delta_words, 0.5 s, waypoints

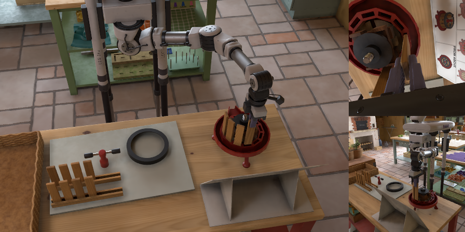R 311 1196 1047, 1 100 0, 17 0 -99, 9. Base. Camera 1439, 0 74 67, 100 0 0

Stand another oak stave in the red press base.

R down 8 away 1 close 9 B500500500
